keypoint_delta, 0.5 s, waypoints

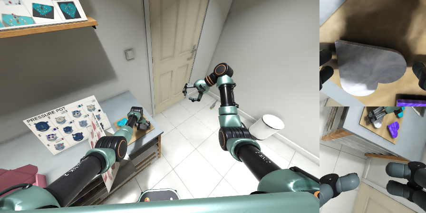R 173 465 500, -60 79 9, -70 -58 40, 28, tips 0 -23 130, 12 22 131, -12 23 131. L -150 787 483, 1 99 15, -100 0 9, 99, tips 0 59 145, 12 -58 147, -12 -58 147. Base. Head -3 48. Camera 1620, 0 75 67, 100 0 0

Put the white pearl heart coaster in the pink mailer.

R500500500497497501503503498t500500500i500500500m500500500 L500500500518499499483499502t500495501i500507499m500508500 B500500500
